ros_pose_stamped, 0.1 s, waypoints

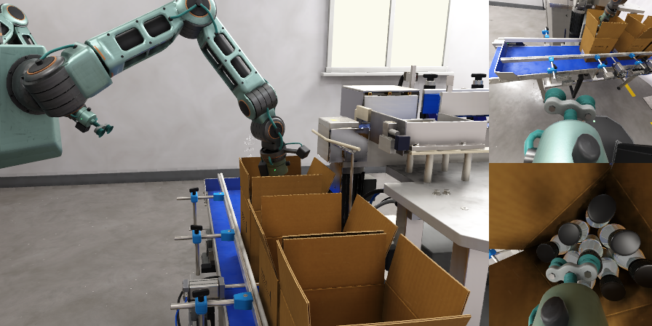R 528 -527 207, 27 -11 -96, -91 -37 -21, 0. L 409 85 324, 36 -75 -55, -92 -38 -7, 40. Camera -417 -1115 578, 77 59 -25, 61 -79 0
right_pose: {position: {x: 0.5285, y: -0.5269, z: 0.2068}, orientation: {x: -0.814, y: 0.562, z: -0.143, w: 0.032}}
right_gripper: {position: 0.0000}
left_pose: {position: {x: 0.4091, y: 0.0853, z: 0.3237}, orientation: {x: 0.725, y: -0.502, z: 0.409, w: 0.236}}
left_gripper: {position: 0.0400}

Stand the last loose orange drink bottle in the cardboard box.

right_pose: {position: {x: 0.5286, y: -0.5268, z: 0.1948}, orientation: {x: -0.812, y: 0.562, z: -0.153, w: 0.043}}
left_pose: {position: {x: 0.4087, y: 0.0855, z: 0.3239}, orientation: {x: 0.724, y: -0.502, z: 0.409, w: 0.236}}
